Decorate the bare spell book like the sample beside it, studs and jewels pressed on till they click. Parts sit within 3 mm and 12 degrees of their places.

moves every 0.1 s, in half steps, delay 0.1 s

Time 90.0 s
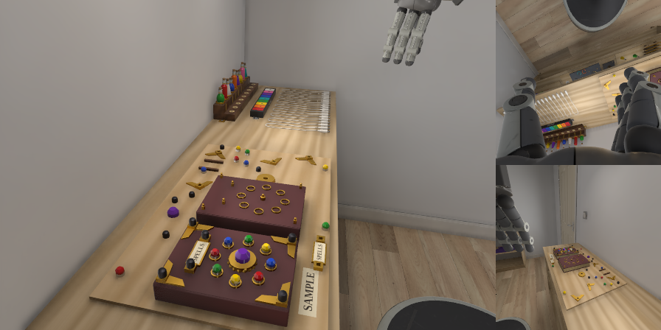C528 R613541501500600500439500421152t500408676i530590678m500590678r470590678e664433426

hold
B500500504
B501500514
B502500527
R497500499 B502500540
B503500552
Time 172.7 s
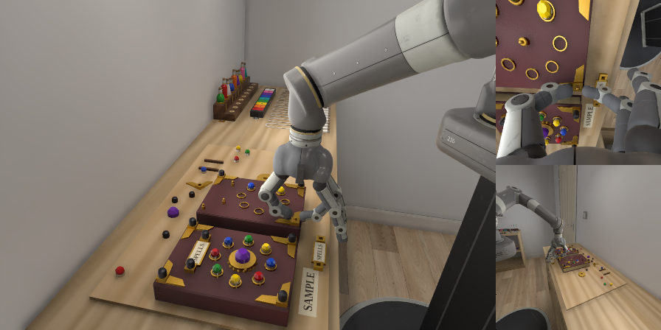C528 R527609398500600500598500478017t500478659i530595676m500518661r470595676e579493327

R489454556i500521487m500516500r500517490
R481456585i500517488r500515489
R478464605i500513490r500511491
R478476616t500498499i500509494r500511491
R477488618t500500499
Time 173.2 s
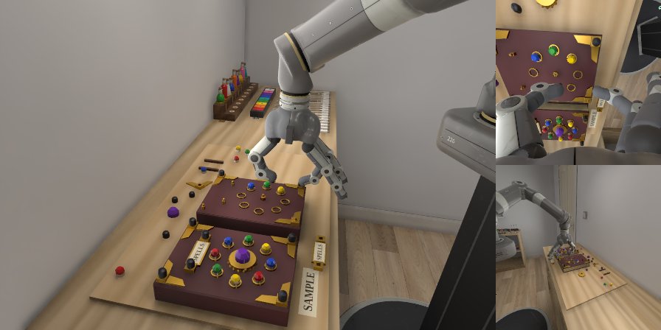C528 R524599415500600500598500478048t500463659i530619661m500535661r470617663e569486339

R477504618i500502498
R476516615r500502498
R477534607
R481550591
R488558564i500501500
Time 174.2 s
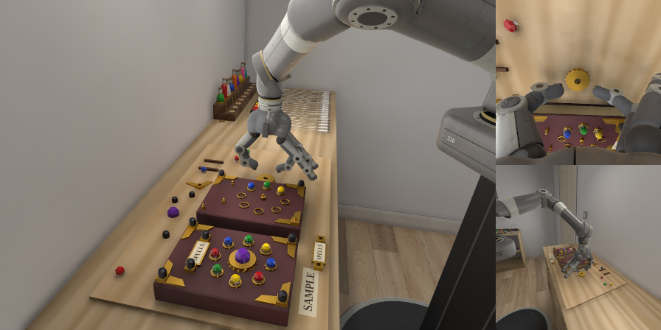C528 R515614457500600500598500478048t500463658i530625657m500535661r470624657e540499374

hold
hold
hold
R499506502500498500500
R499516502
R499524502
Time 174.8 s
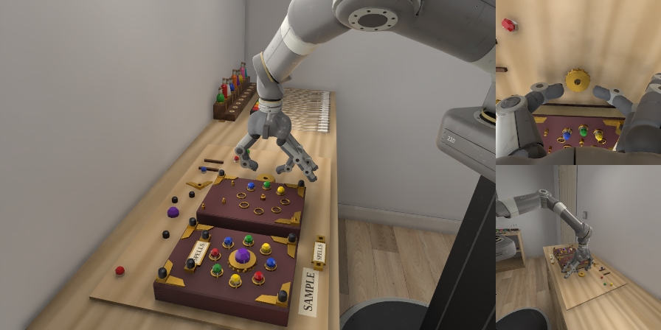C528 R515615457500600500598500479048t500463658i530625657m500535661r470624657e540500374

R499528502
R500524500
R500516500
R500506500
hold
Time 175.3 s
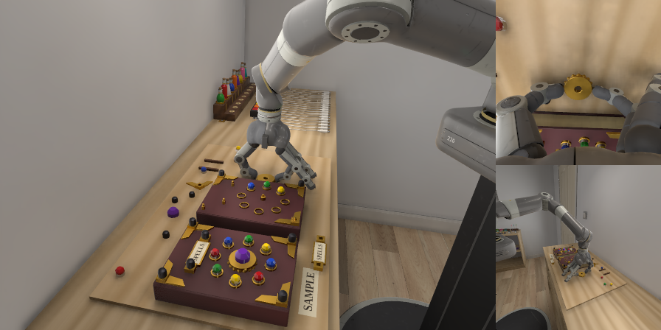C528 R515621458500600500598500479048t500463658i530625657m500535661r470624657e538504375

hold
Rt500504499m500495499
hold
Rt500504500
Rt500498501m500499500
Rt500501500i500498501m500495498r500498503
Ri500496503r500496504
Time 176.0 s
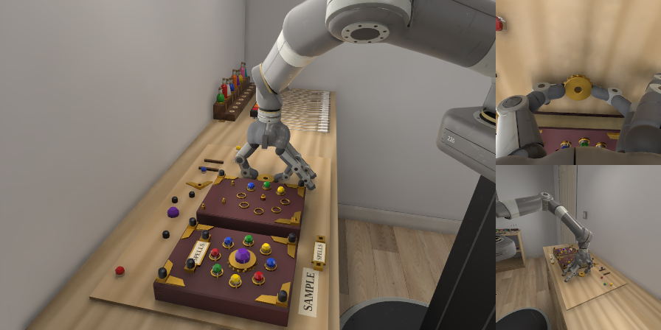C528 R515621458500600500598500479043t500466658i530625657m500532660r470624657e538504375

R500494500t500504498i500495504m500493498r500494505
R501482498i500493506r500492506
R500462494r500493506
R500438489t500505498i500492506m500493498r500493505
R496420473500496500500m500492498r500492505
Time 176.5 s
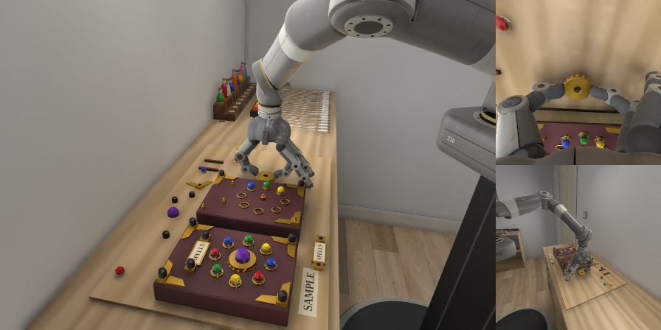C528 R515617457500600500598500479041t500466658i530617663m500530660r470617663e540500374

R495410448500492500500t500506498i500495504r500496503
R493420424500490500500i500494504m500490497r500494504
R491440404499488497500t500507498m500489496r500493504
R487468396499488497500t500508498i500497502m500488496r500495503e554482424
R489498397498488499500t500508497i500496502m500488495r500495503
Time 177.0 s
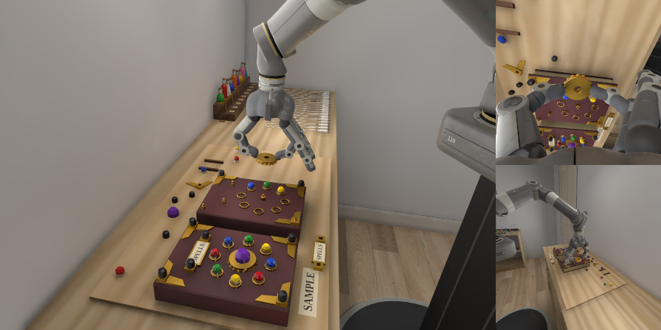C528 R513596441499600500599501487041t500466658i530608670m500530661r470607670e553485360

R492524411500488500500t500509497i500495503m500487495r500494503
R493540435500492500500
R496540462498496499500i500494503r500495502
R498530484498498499500t500508497r500495502
R500518496i500496502
